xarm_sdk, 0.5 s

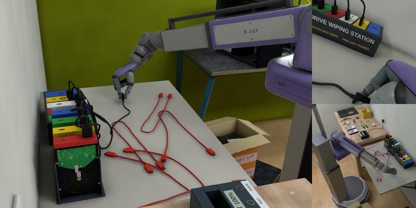R 339 -594 31, 12 28 -95, 92 -39 1, 0, tips 16 43 122, 16 61 122, 6 33 72, -8 29 65, -17 31 57. Base. Camera 971 517 604, -52 -74 -43, -82 57 2
arm.set_servo_cartesian([338.7, -593.5, 30.6, 179.6, -17.7, 67.2])
arm.set_gripper_position(0)
arm.move_thumb(15.9, 42.6, 122.1)
arm.move_index(15.9, 60.9, 122.0)
arm.move_middle(6.5, 33.3, 71.6)
arm.move_ring(-7.9, 28.8, 65.0)
arm.move_little(-16.7, 30.5, 56.7)
base.move(0.0, 0.0, 0.0)

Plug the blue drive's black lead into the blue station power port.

arm.set_servo_cartesian([330.6, -605.4, 29.2, 179.7, -17.8, 81.0])
arm.set_gripper_position(3)
arm.move_thumb(17.7, 61.4, 113.9)
arm.move_index(18.0, 46.4, 118.1)
arm.move_middle(6.5, 33.0, 70.8)
arm.move_ring(-8.3, 28.2, 63.7)
arm.move_little(-16.2, 30.5, 57.5)
base.move(0.2, -0.1, 0.0)
